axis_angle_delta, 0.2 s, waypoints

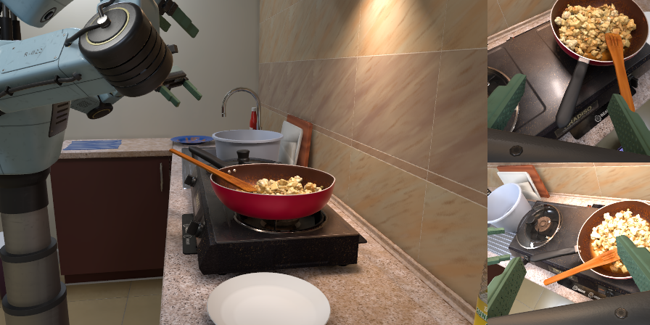R 370 -45 535, 63 54 -56, 55 -81 -17, 96. L 392 277 359, 62 -48 -62, -70 -70 -14, 87. Camera 370 -965 448, 15 96 -23, 99 -16 0

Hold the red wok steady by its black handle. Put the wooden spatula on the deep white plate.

right position: 0.1 2.1 -2.5; rotation: -0.11 0.42 -0.90 8.9; gripper: 9.2
left position: 0.6 -0.1 -4.6; rotation: -0.31 0.54 -0.78 5.1; gripper: 8.1
